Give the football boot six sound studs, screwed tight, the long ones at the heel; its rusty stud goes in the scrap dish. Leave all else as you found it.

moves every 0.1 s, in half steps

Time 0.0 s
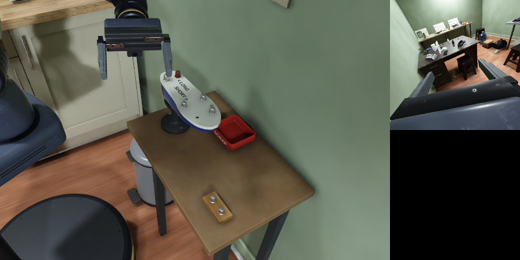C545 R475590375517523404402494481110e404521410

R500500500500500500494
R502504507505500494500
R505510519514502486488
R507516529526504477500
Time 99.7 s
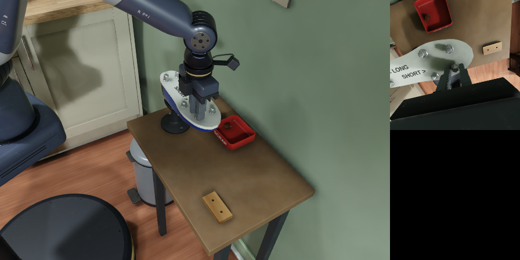C545 R504643407500600499553500415023e435536404

R500500500
R500500500500490500500
R500498500500450500500
R499496502500412500500
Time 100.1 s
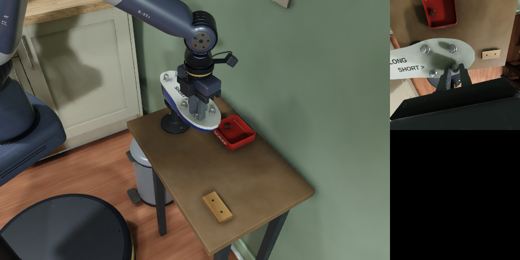C545 R505643407500600499573500431023e435536404

R499496502500396500500
R500498500500394500500
R500500500500392500500
R498500499499392502500
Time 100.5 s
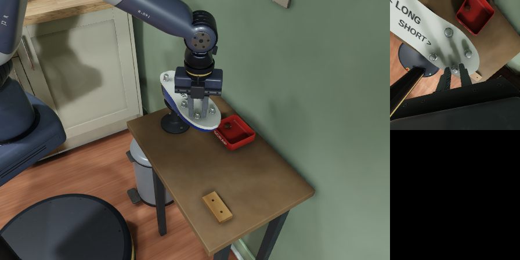C545 R505643407500600500600500505023e435536404

R497500500499394502500
R499500502500394500500
R500500500500392500500
R498498499500392500500
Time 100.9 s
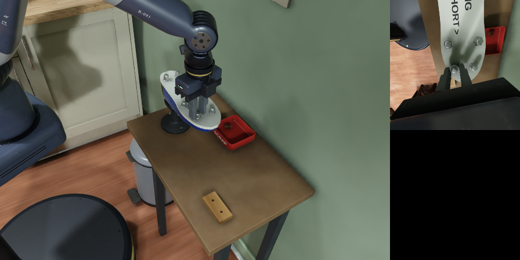C545 R505643407500600500573500569023e435536404

R498498499500394500500
R498500499500396500500
R500500500499394502500
R499500502497394500500
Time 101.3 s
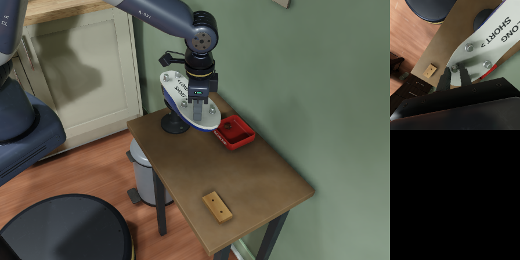C545 R505643407499600500501500600023e436536404

R499500502500394500500
R498498499500394500500
R498498499500392500500
R497500500500394500500
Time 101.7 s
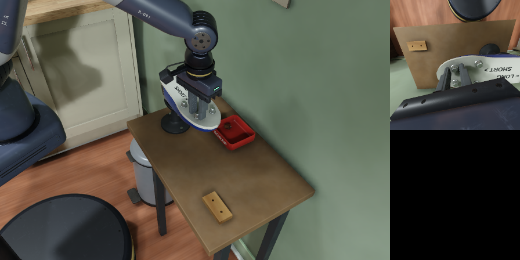C545 R505643407500600500428500570023e435536404

R499500502500396500500
R500500500498394499500
R500500500498392499500
R498500499499392502500
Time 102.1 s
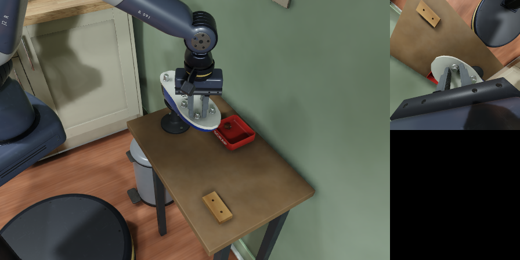C545 R505643407500600500401500487023e435536404

R497498500499392502500
R498498499500394500500
R500500500500396500500
R500500500500406500500
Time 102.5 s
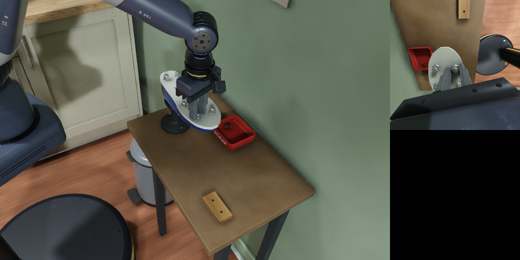C545 R505643407499600500439499421023e436537404

R499500502500442500500
hold
hold
R498498499500500500477
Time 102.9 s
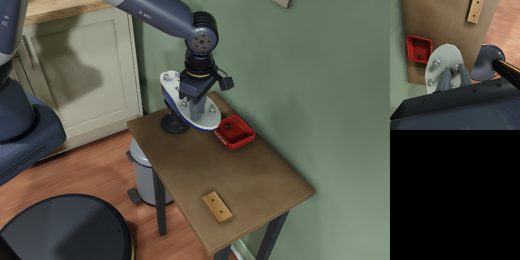C545 R505643407499600500454500411023e436537404

hold
hold
hold
hold
